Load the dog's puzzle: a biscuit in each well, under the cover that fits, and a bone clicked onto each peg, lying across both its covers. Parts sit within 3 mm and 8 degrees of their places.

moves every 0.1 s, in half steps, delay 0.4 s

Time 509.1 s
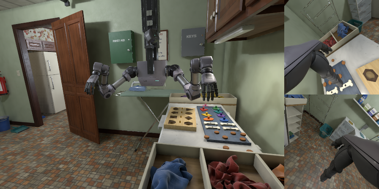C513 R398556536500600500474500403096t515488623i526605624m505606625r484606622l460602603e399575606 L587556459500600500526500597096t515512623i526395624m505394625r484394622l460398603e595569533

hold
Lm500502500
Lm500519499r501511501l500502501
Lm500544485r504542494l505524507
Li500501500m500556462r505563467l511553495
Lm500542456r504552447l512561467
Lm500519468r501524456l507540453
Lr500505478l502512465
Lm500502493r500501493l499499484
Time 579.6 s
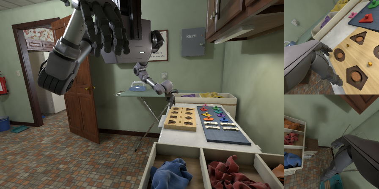C513 R477494334500600500565500424096t515488623i526605624m505606625r484606622l460602603e421512375 L555597549500600500458500409096t515512623i526398626m505398626r489460566l473462559e489519577

L515500490500504500500t500492502i500501500m500503500
L533500478499508498500t500488502i500504500m500507500
L560500463499512498500t500486501i499506499m500510500
L581500449500516500500t500487500i500505498m500511500
L596500439500520500500t500490500i500504498m500511500
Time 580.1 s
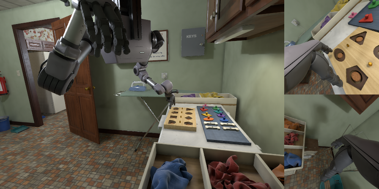C513 R477494334500600500565500424096t515488623i526605624m505606625r484606622l460602603e421512375 L556597549499600500458500409096t515512623i526398626m505394625r489460566l473462559e490520576

L603500435500522500500t500490500i500505499m500511500
L601500436500522500500i499507500m500511500
L601498436500522500500t500495500i499510500m500511500
L601498436500522500500t500496500i499510500m500505500
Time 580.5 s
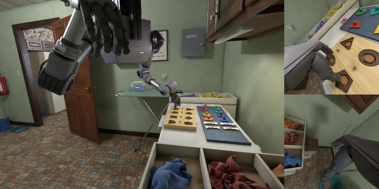C513 R477494334500600500565500424096t515488623i526605624m505606625r484606622l460602603e421512375 L570597539500600500449500414074t515496624i525407626m505405625r489460566l473462559e503530572

L601500436500520500500i500505500m500505500
L602500433499520498500t500497500i500505500m500503500
L602500433499522498500t500499500i500501500m500502500
L603498435501522497500t500496500i500503500m500502500r500500498l500500498
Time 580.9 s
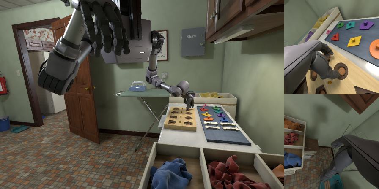C513 R477494334500600500565500424096t515488623i526605624m505606625r484606622l460602603e421512375 L593597525499600500435500424055t515488624i524416625m505419625r489460566l473462559e521539562

L600498437499522498500t500499500m500501500r500500501l500500501
L596502439499520498500t500496500i500502500m500502500r500500499l500500499
L590506443500518500500t500501500i500501500m500499500r500500501l500500501
L564512455500514500500m500499500
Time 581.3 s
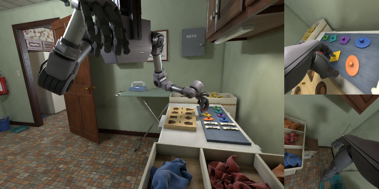C513 R477494334500600500565500424096t515488623i526605624m505606625r484606622l460602603e421512375 L615598510500600500424500435048t515485624i523421625m505422625r489460566l473462559e537544547

L540516474499510498500m500499500
L517518489
L505514497i500499500
L497508499
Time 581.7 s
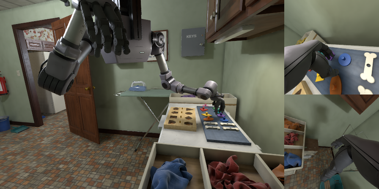C513 R477494334500600500565500424096t515488623i526605624m505606625r484606622l460602603e421512375 L636598497499600500415499447044t515483625i523423625m505423625r489460566l473462559e550545532

hold
L500502500
hold
hold
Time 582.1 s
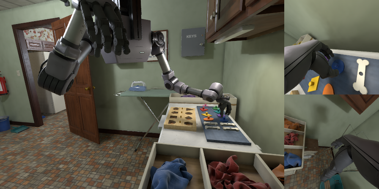C513 R477494334500600500565500424096t515488623i526605624m505606625r484606622l460602603e421512375 L640601494500600500413500450046t515484625i523423625m505422625r489460566l473462559e551545530

hold
L500506500t500496500i500503500m500503500
L500512500t500493500i499507500m500507500
L500516500t500490500i499510500m500510500
L501520502t500489500i499511500m500511500
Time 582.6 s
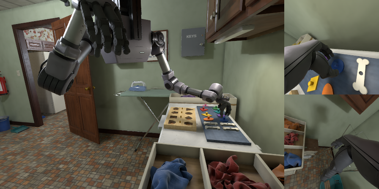C513 R477494334500600500565500424096t515488623i526605624m505606625r484606622l460602603e421512375 L639602494500600500414500450046t515484625i523422625m505422625r489460566l473462559e551545530

L501520502t500489500i499511500m500511500
L500516500t500490500m500510500
Lt500494498i500504499m500503499r500500499
L500504500t500500499i500501500m500501500r500501500
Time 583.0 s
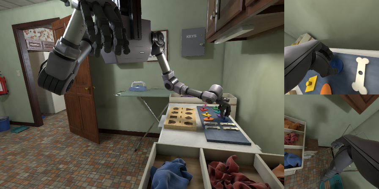C513 R477494334500600500565500424096t515488623i526605624m505606625r484606622l460602603e421512375 L640605495500600500413500450027t515475625i522432625m505432625r489460566l473462559e551545529

Lt500501500i500501500m500501500
Lt501490497i500505498m500506498r500500499l500500499
Lt502479493i499511496m500511495r500500497l500500497
Lt503473489i499513495m500513494
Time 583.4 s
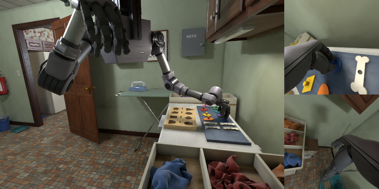C513 R477494334500600500565500424096t515488623i526605624m505606625r484606622l460602603e421512375 L640607495500600500414500450012t515466624i522439625m505439625r489460565l473462559e550546528

Lr500500497
Lt503477490r500500497l500500498
Ll500500498
L500496500t502477490m500512494r500500497l500500498
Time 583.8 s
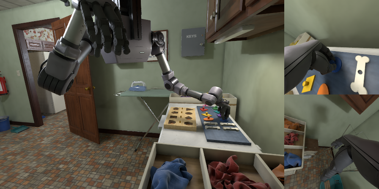C513 R477494334500600500565500424096t515488623i526605624m505606625r484606622l460602603e421512375 L640607495500600500414500450007t515464623i522441624m505442624r489460563l473462557e550546528

L500482500i499513495r500499497l500499498
L495466503502500499500
L473448513503500501500r500499498l500499498
L447440525504500502500
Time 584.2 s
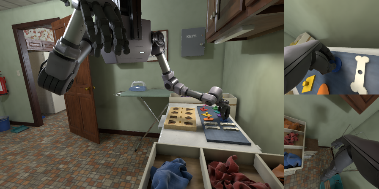C513 R477494334500600500565500424096t515488623i526605624m505606625r484606622l460602603e421512375 L640607495500600500414500450007t515463623i522441625m505442625r489460560l473462555e550546528

L424458541507500503500
L405480548508500504500r500499499l500499499
L395496552509500506500
L394498553511500505500
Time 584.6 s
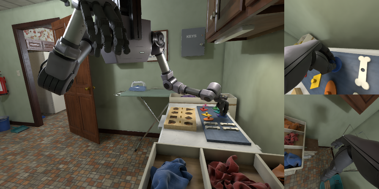C513 R477494334500600500565500424096t515488623i526605624m505606625r484606622l460602603e421512375 L634597498500600501414501450007t515463623i522441625m505442625r488459557l473461552e547545536

L394502553509500503500r500499499l500499499
L395504552508500504500
L398506553509500506500
L408508546508500504500
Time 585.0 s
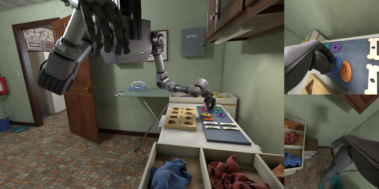C513 R477494334500600500565500424096t515488623i526605624m505606625r484606622l460602603e421512375 L612594509497600508413502450007t515463623i522441625m505442625r488458556l472460552e532544550

L433514532507500503500
L457520521
L482518509
L495512503
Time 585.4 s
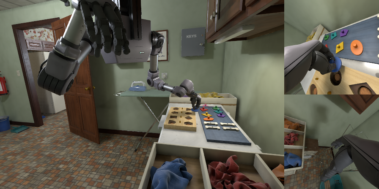C513 R477494334500600500565500424096t515488623i526605624m505606625r484606622l460602603e421512375 L590595520495599514413503450007t515463623i522441625m505442625r488457556l472460551e513540560

L500508500
hold
hold
hold
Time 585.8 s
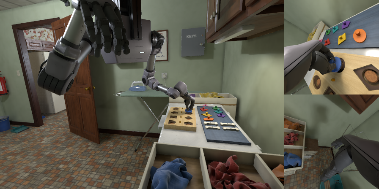C513 R477494334500600500565500424096t515488623i526605624m505606625r484606622l460602603e421512375 L584598524494599516413503450007t515463623i522441625m505442625r488457556l472460551e507539560

hold
L501504497
L499508496503500501500
L498510497
L500510500
L501508502
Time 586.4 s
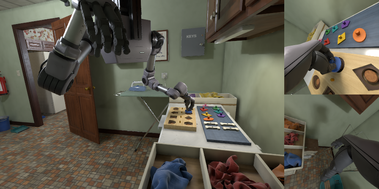C513 R477494334500600500565500424096t515488623i526605624m505606625r484606622l460602603e421512375 L584599523494599516413503450007t515463623i522441625m505442625r488457556l472460551e507539560

L502504499
L503502493499500498500
L506500491495500496500
L504502495488500493500
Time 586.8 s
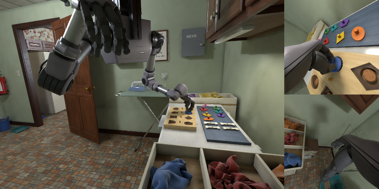C513 R477494334500600500565500424096t515488623i526605624m505606625r484606622l460602603e421512375 L584601523494598517413503450007t515463623i522441625m505442625r488457556l472460551e507540558

L498504501485500491500
L497506502483502489500
L498508504486502490500
L498508504488500493500
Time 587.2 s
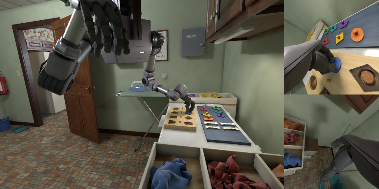C513 R477494334500600500565500424096t515488623i526605624m505606625r484606622l460602603e421512375 L585601522496599513413503450006t514463623i521442624m505441625r488457556l472460551e506539559

L497508502
L498504501497500499500
hold
hold
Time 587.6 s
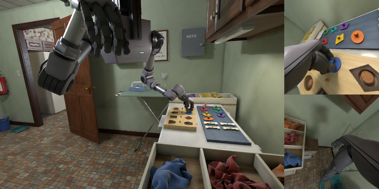C513 R477494334500600500565500424096t515488623i526605624m505606625r484606622l460602603e421512375 L584603523503600503413504450006t514463623i521442624m505441625r488457556l472460551e504536564

L500502500t502488496i500506498m500507497
L500504500t499500500i500501500m500501500
Lt500501500i500499500m500499500
hold
L498502501t500500499i500499500m500499500
L498500501i500499500m500499500
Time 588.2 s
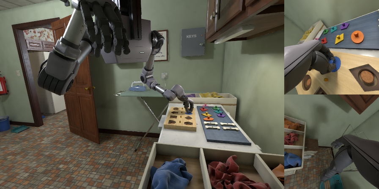C513 R477494334500600500565500424096t515488623i526605624m505606625r484606622l460602603e421512375 L584604523503600502413504450009t514465624i522441625m505441625r488457556l472460551e504535565

L500496500t500505500i500495500m500495500r500500501
L500490500t500511501i501489500m500490500r500502505l500501504
L504476499t501514501i501487500m500488500r500501505
L513466498500502500500t501510501i501491501r500501505l500501504
L549468494500510500500i500497500m500496500r500501505l500501504
